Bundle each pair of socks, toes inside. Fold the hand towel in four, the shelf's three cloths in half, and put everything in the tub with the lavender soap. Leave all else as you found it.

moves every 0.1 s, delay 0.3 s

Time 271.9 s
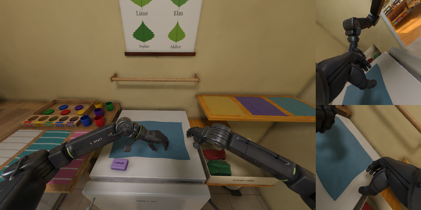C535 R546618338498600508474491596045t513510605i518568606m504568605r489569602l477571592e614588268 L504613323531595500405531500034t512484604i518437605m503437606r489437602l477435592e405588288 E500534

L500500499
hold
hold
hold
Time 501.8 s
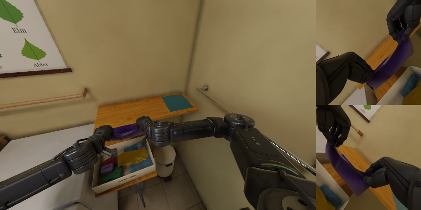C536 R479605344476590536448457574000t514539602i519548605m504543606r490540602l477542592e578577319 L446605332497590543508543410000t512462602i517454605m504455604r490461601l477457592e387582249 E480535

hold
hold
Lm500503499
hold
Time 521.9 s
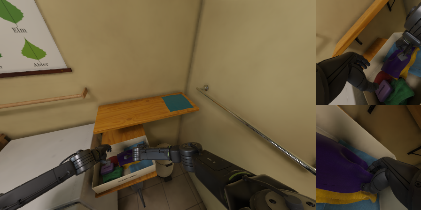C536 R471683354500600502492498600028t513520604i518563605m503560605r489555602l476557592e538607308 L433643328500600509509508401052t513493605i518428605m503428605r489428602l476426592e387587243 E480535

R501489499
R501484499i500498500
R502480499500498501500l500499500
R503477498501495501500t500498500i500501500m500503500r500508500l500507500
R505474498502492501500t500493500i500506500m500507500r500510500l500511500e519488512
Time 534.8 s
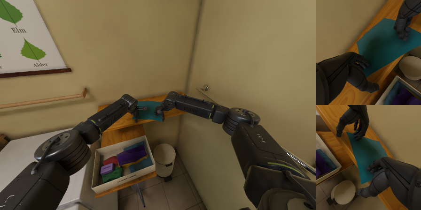C536 R505619380503600495443506582055t513506604i518573605m503573605r489573602l477575592e578571320 L467619379501600493509493401055t513494605i518427605m503427605r489426602l476425592e439569289 E480535

R482501504m501503501 L483501493
R482501503 L483501492
R482501503i500501500 L483501492m499500500
R481501502m500504501 L483501492
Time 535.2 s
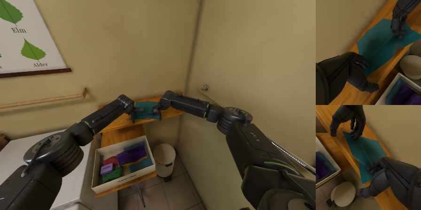C536 R500619383504600495443506582054t513506604i518573605m503571605r489573602l477575592e574571322 L462619378501600493509493401055t513494605i518427605m504426606r489426602l476425592e434569288 E480535

R481501501 L483501491e484499495
R481501500 L482501491
R481501498m500504500 L483501491
R481501497m500504500 L483501491
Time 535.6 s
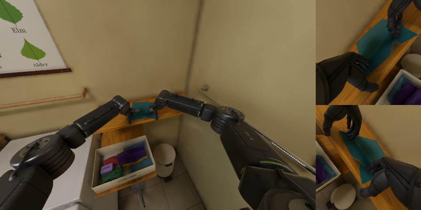C536 R494619384504600495443506582054t513506604i518573605m504572605r489573602l477575592e568571323 L457619376501600493509493401055t513494605i518427605m503426605r489426602l476425592e428570286 E480535

R481501496 L483501491
R482501496 L483501491500500500500
R482501495 L483501491
R482501495501500500500m500502501 L482501491
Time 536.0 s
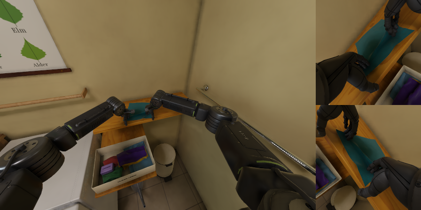C536 R488619384504600495443506582056t513506604i518574605m503574605r489573602l477575592e563572324 L452619373501600493509493401055t513494605i518427605m503426605r489426602l476425592e422569284 E480535

R482501494 L483501491500500500500
R482501493m500501501 L483501491
R482501493 L483501491501500500500
R485501493500500501500 L486501492
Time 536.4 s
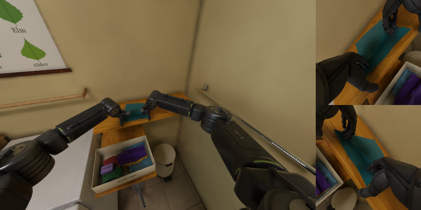C536 R482619383503600495443506582056t513506604i518574605m503575605r489573602l477575592e558572325 L446619370501600494509494401055t513494605i518427605m503426605r489426602l476425592e416570281 E480535

Rm500500501
R495501497 L496501497
Rm501499500
hold
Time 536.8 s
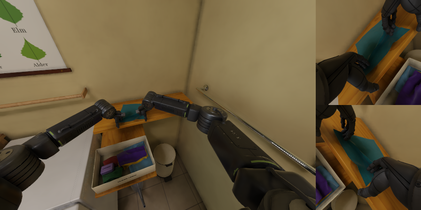C536 R477619381503600496443505582056t513506604i518574605m503575606r489573602l477575592e555572325 L441619368501600495509495400055t513494605i518427605m503426605r489426602l476425592e411571278 E480535

hold
hold
L499497499
Rm500499500 L499493499
L499493501
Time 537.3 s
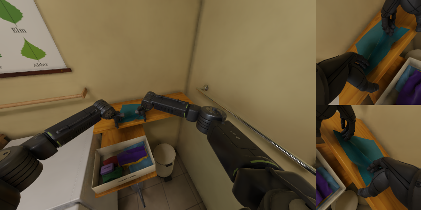C536 R476619381502600496443504582056t513506604i518574605m504574605r489573602l477575592e554573325 L441619368501600495509495400055t513494605i518427605m503427605r489426602l476425592e410571278 E480535

L500494503
R501501498 L499498505
L499500505
L499504503
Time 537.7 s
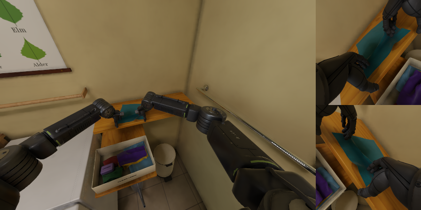C536 R476619381502600496443505582055t513506604i518574605m504573605r489573602l477575592e554573325 L440617368501600495509495401055t513494605i518427605m503426606r489426602l476425592e410570278 E480535

L500507501
hold
L500503499
Lm501500500
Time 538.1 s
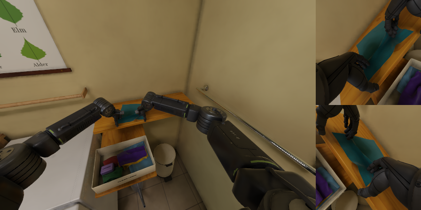C536 R476619381502600496443504582055t513506604i518574605m504574605r489573602l477575592e554573325 L440618370501600495509495401055t513494605i518427605m503426606r489426602l476425592e412570279 E480535

hold
Rm499500501
hold
R502502498502500501500e503499500 L500502496502500500500
R503504496506500504500 L501504491508500501500e486503491
R505505493510500507500 L501505487513500501500
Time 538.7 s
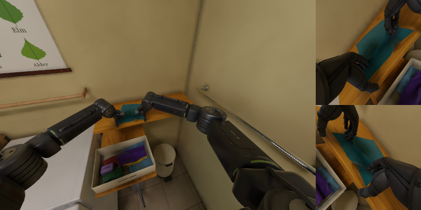C536 R476619381502600496443504582055t513506604i518574605m503573605r489573602l477575592e554573325 L440619370501600495509495401055t513494605i518427605m503427605r489426602l476425592e412571279 E480535

R505507491513500509500 L502506485516500501500
R505507490514500509500m500499500 L502506486516500501500
R504507491514500510500 L503507488516500501500m500502500
R503507491513500510500i500499500m501496500 L503507490516500501500
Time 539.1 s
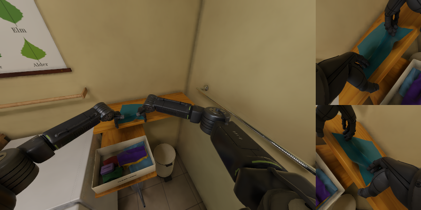C536 R477620380497600504443495582056t513506604i518574605m503575606r489573602l477575592e558573325 L440620368499600505509505401056t513494605i518427605m504425605r489426602l476425592e408571276 E480535

R503507492513500510500 L503507491517500501500
R503506492513500510500t500502500m500499500r500498500l500498500 L503506491517500501500t500498500i500501500m500501500r500503500l501503500
R503506492514500510500t500501500i500499500m500497500r500499500l500501500 L503506491517500501500t500491500i500505500m500503500r500505500l501505500
R502506492514500510500t500502500m500499500r500497500l500497500 L503506492517500501500t500499500i500501500m500501500r500502500l500501500
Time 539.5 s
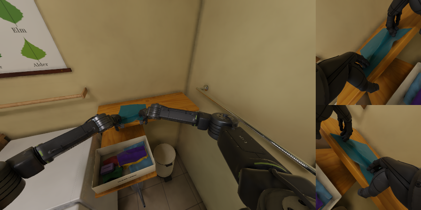C536 R478622378486597520445475580056t513506604i518573605m503575605r489573602l477575592e566578322 L441622366498597524509524403056t513494605i518427605m504425605r489426602l476425592e402576270 E480535

R502506492514499510500t500500501m500497500r501500500l500501500 L502506493517500501500t500493500i500505500m500503500r500504500l500502500
R501505493514499510500t500501500m500499500r500498500l500498500 L503506493517500501500t500503500i500501500m500503500r500499500l500498500e500523486
R502505494514500510500t500507500i500496500m500498500r500497500l500497500 L502505494517500502500i500502500
R501505495514500510500t500501500i500497500m500498500r500499500l500499500 L502505494517500502500t500501500i500501500m499500500r500501500l500501500
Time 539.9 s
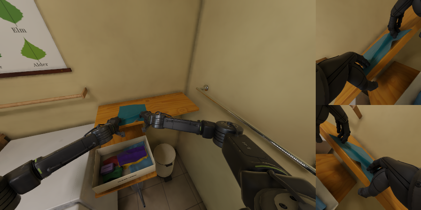C536 R478623376475590535449457574054t513507604i518573605m503574605r489571602l477573592e572586318 L442623364496591542508543410050t513490605i518428605m504426605r489430602l477428592e399583265 E480535

R501505495514500510500t500503500r500497500l500497500e503527482 L502505495517500502500t500501500i500503500m500503500r500501500l500501500
R501504496514500510500t500508499i500493500m500496499r500496500l500496500 L502505496517500501500i500501500m500501500r500502500l500503500
R500504496515500510500t500501500i500497500m500496500r500499500l500499500 L502504497518500501500t500494499i500504500m500502500r500503500l500503500
R500503497515500510500t500505500i500496500m500498500r500497500l500497500 L501504497518500501500t500499500i500502500m500502500r500502500l500501500
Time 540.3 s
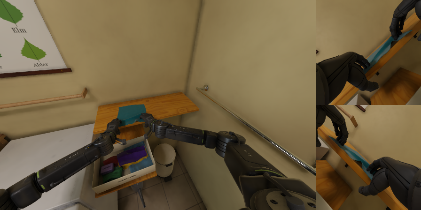C536 R478625375466580549454440566049t513510605i518571605m503573605r490570602l477572592e574595312 L442625363495581559507559420050t513491605i518428605m503428605r489430602l477429592e399591260 E480535

R500504497515500510500t500497500i500498500m500498500r500500499l500501500 L501503498518500502500t500498500i500502500m500501500r500504500l500503500
R500503498512500508500i500498500m500498500r500500499 L501503498515500501500t501490499i500507500m500504500r500504500l500503500
R500502498i500498500r500501500 Lt500499500i500501500m500501500r500501500l500501500
Rt500499500 Lt500492499i500505500m500503500r500503500l500502500
